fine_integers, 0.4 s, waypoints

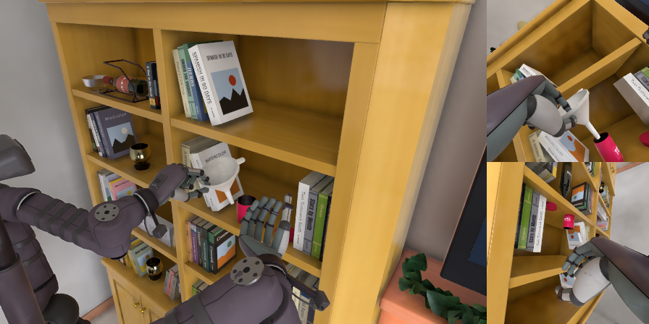R 377 -313 1572, 81 24 54, 24 70 -67, 32, tips 15 18 140, 21 66 141, 4 65 140, -13 66 136, -27 69 121. L 394 -78 1517, 87 -9 -48, -48 -1 -88, 0, tips 15 -36 139, 15 -48 140, 7 -37 66, -10 -36 57, -22 -35 52. Camera -112 -594 1934, 71 55 -43, 62 -79 1
37746,-31278,157197,-5800,8325,-5834,3213,1481,1830,13997,2067,6573,14093,442,6513,14019,-1264,6624,13598,-2725,6889,12087,39359,-7785,151745,-15527,16278,-10155,0,1525,-3623,13916,1507,-4840,13996,723,-3680,6639,-966,-3615,5732,-2246,-3506,5172

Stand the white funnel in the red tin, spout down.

37825,-31313,157171,-5782,8327,-5843,3210,1488,1838,13999,2064,6578,14090,445,6491,14020,-1262,6561,13568,-2724,6843,12091,46889,-8137,151183,-15961,17144,-8911,0,1722,-5570,13189,1825,-2992,13042,678,-3667,6666,-919,-3542,5787,-2244,-3467,5214
